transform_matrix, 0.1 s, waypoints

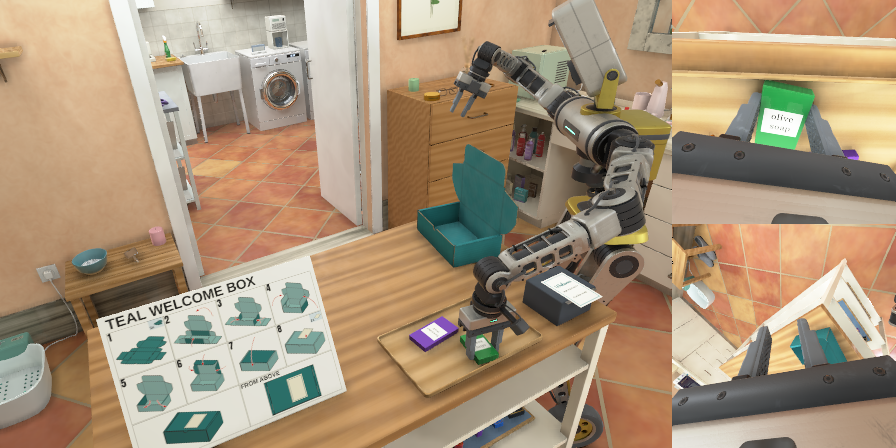R 393 -267 324, 44 7 -90, -90 0 -44, 32. L 452 570 20, 0 0 -100, 94 35 0, 52. Base. Camera 681 1349 800, 9 -86 -49, -100 -7 -6
right matrix: 0.033 -0.899 0.437 0.393 -0.998 -0.002 0.071 -0.267 -0.063 -0.438 -0.897 0.324; gripper: 0.032
left matrix: -0.346 0.938 0.003 0.452 0.938 0.346 -0.001 0.570 -0.002 0.002 -1.000 0.020; gripper: 0.052
base: 0.000 0.000 0.000

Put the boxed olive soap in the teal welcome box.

right matrix: 0.034 -0.900 0.436 0.394 -0.997 -0.003 0.072 -0.267 -0.063 -0.437 -0.897 0.324
left matrix: -0.345 0.939 0.003 0.452 0.939 0.345 -0.001 0.570 -0.002 0.002 -1.000 0.019; gripper: 0.042
